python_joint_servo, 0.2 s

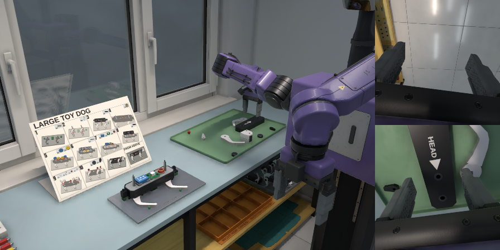R joints 145 77 -124 88 102 -83 29, -221 -639 800, 0 0 -100, 16 -99 0, 71. L joints 161 1 16 97 15 -77 39, 492 151 1017, 0 0 -100, 0 100 0, 94. Torso joints 658. Base. Camera 1026 476 1461, -54 -73 -41, -80 60 -1
right.servo_j([2.529, 1.347, -2.159, 1.528, 1.781, -1.455, 0.503])
right.gripper.move(0.071)
left.servo_j([2.817, 0.017, 0.278, 1.697, 0.265, -1.343, 0.685])
left.gripper.move(0.094)
torso.move(0.658)
base.move(0.000, 0.000, 0.000)

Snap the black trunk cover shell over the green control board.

right.servo_j([2.534, 1.355, -2.113, 1.530, 1.758, -1.392, 0.482])
right.gripper.move(0.061)
